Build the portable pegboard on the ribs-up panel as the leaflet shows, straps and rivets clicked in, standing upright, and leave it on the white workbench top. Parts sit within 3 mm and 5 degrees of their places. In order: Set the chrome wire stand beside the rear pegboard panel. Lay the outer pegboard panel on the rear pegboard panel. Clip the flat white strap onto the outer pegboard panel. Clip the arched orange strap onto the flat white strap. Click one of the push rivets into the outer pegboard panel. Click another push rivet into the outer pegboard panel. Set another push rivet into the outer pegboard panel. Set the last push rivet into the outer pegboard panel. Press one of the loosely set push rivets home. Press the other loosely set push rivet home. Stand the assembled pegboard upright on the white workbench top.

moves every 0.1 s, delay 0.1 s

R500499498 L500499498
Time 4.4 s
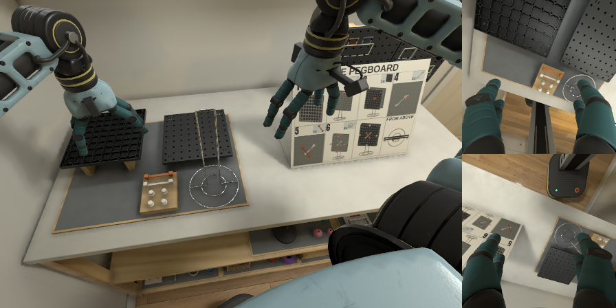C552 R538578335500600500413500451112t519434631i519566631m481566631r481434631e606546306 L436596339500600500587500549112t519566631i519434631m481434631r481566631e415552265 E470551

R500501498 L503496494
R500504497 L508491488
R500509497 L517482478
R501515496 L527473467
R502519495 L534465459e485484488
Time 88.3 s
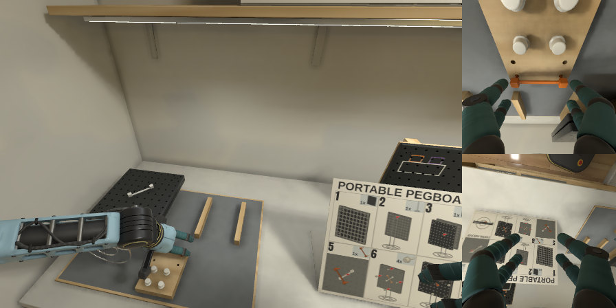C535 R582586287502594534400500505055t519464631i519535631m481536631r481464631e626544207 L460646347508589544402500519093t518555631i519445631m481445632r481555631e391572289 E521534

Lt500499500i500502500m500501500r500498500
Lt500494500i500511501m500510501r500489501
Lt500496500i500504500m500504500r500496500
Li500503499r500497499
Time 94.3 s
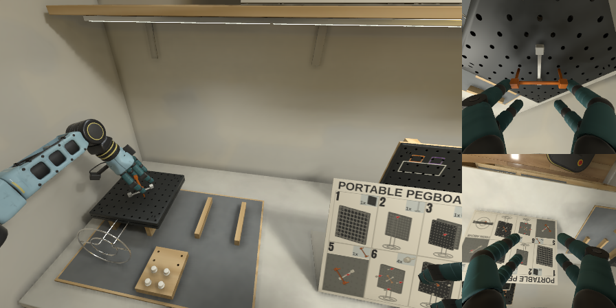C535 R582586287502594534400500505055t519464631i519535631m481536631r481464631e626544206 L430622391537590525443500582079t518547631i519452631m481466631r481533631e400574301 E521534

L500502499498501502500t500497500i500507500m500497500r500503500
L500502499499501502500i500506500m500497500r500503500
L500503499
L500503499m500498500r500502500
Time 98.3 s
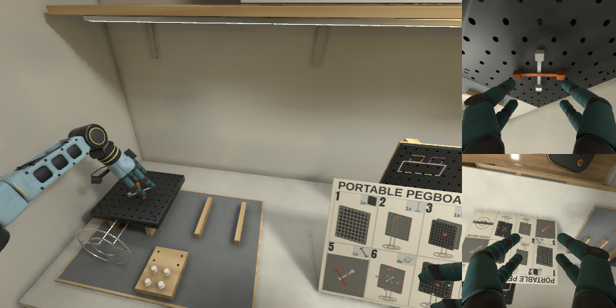C535 R582586287502594534400500505055t519464631i519535631m481536631r481464631e626544206 L430626391537590525444500583068t518541631i519458631m481457631r481543631e401576301 E521534

Lt500490499i500514499m500514499r500486499
Lt500501500i500499500m500499500r500501500
Li500497500
hold
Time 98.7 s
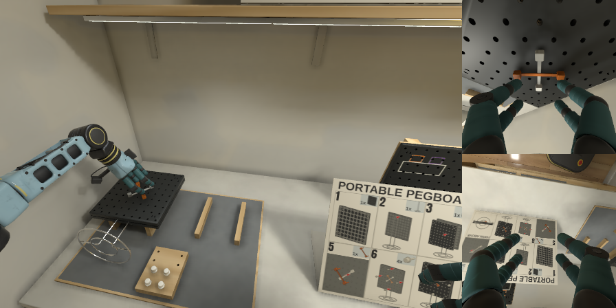C535 R582586287502594534400500505055t519464631i519535631m481536631r481464631e626544206 L430626391537590525444500583052t518535630i519467631m481467631r481533631e401576301 E521534

hold
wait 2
L500501498
L500503498
L500507498
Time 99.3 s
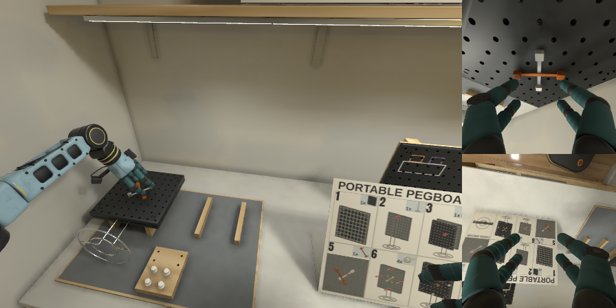C535 R582586287502594534400500505055t519464631i519535631m481536631r481464631e626544206 L430626391537590525444500583061t518539631i519462631m481462631r481538631e401576301 E521534

L500509498
L500511498
L500512498
L500513499
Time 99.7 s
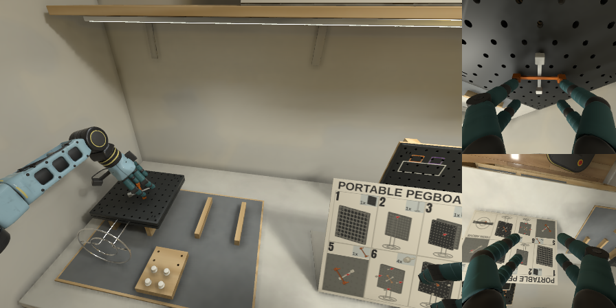C535 R582586287502594534400500505055t519464631i519535631m481536631r481464631e626544207 L430628391537590525444500583061t518539631i519461631m481462631r481538631e400576301 E521534

L499514499
L499514500
Lt501498501i500498501
hold
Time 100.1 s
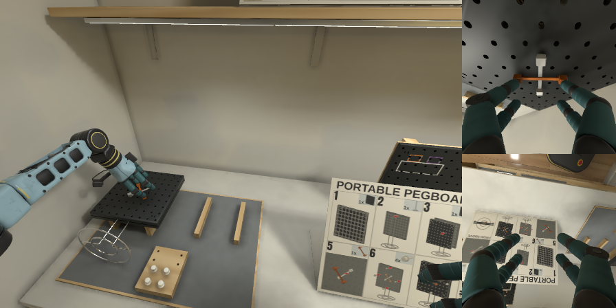C535 R582586287501594534400500505055t519464631i519535631m481536631r481464631e625544208 L430629391536590525444499583061t518540630i519463630m481462631r481538631e400577302 E521534

Lt502497501i500497502
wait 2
Lt501497501i500497502
L499514499
Li500496502
L499515500t501496501
hold
Lt501496500
Li500495501
Lt501496500
hold
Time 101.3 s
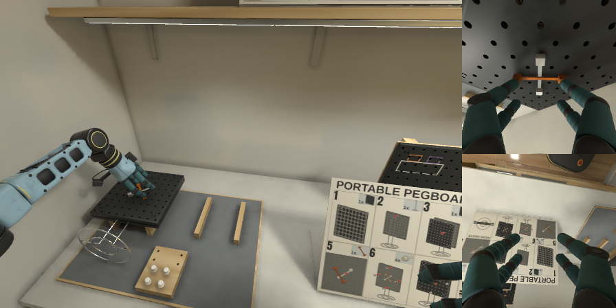C534 R582586287501594534400500505055t519464631i519535631m481536631r481464631e625544208 L429628392536590525444500583061t518539631i519462631m481462631r481538631e401577303 E521534

L500515499
hold
Lt502496500
Li500495502
L500512499
L499508499t501495500
L499502499i500494501
L499497499
L500494499t501495500
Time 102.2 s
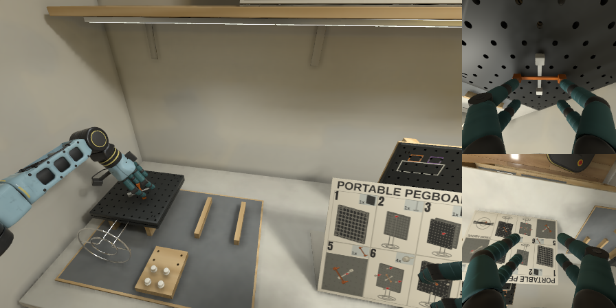C535 R582586287502594534400500505055t519464631i519535631m481536631r481464631e626544207 L430628391536590524444500583061t519539631i519461632m481462631r481538631e401577302 E521534

L500491498
L501487496501498499500
L502484493501496499500t499498500i500501500m500506500r500494500
L504484488500491500500t499501500i500508499m500512500r500488500
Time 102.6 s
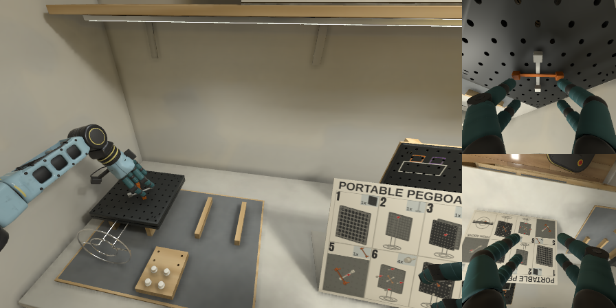C535 R582586287502594534400500505055t519464631i519535631m481536631r481464631e626544206 L430626390536590525443500582062t520535631i519457632m481462631r481538631e400576300 E521534

L507487482500485500500t499502500m500512500r500488500
L509491475500480500500i500510499m500512500r500488500
L510493471500477499500i500512500m500511500r500489500
L511495468500475499500i500512500m500506500r500494500
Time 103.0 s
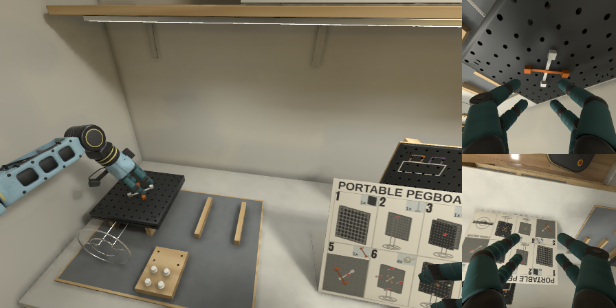C535 R582586287502594534400500505055t519464631i519535631m481536631r481464631e626544206 L432622385532590531431499573054t519536631i519466631m481476631r481525631e395572295 E521534

L512496467500474499500i500512500m500505500r500495500
L512496467499474499500t500493499i500508498m500509497r500491497
L513496467499474499500t500481496i500522491m500525489r500475489
L512496468500474499500t500491500i500504500m500499500r500501500
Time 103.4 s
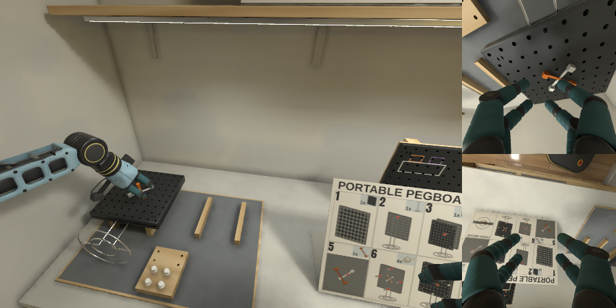C535 R582586287502594534400500505055t519464631i519535631m481536631r481464631e626544207 L435621376523590538414500551037t519532631i519479630m481485630r481515630e389563288 E521534

L512496468500474499500t500490501
L512497468500474499500t500494499i500507498m500503499r500497499
L512497468499474499500t500498501i500496502m500494502r500505502
L512496469499474499500t500496499i500506498m500505498r500495498
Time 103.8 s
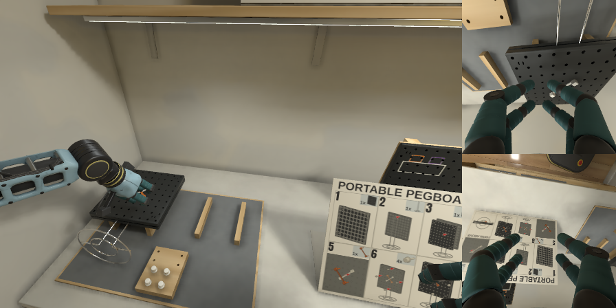C535 R582586287502594534400500505055t519464631i519535631m481536631r481464631e626544207 L438620367512589543403500526014t519519630i519488629m481489629r481511629e387556283 E521534

L511496469499474500500t500487496i500516493m500515493r500485493
L511496469500474500500t500499501i500495502m500495502r500506502
L511496469500473500500
L511496469500473500500
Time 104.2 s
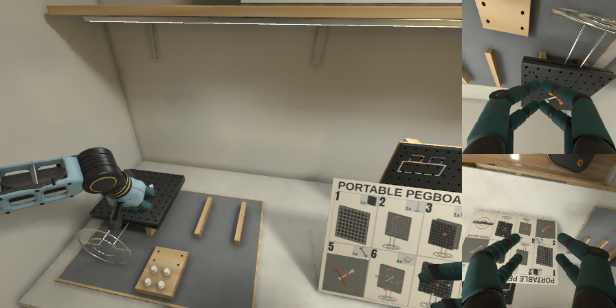C535 R582586287502594534400500505055t519464631i519535631m481536631r481464631e626544207 L441619358500590544400500499006t519514630i519492628m481490629r481510629e387554282 E521534

L512497469500473500500
L511501470500473500500
L511507470500473500500i500499500
L511516470500474500500
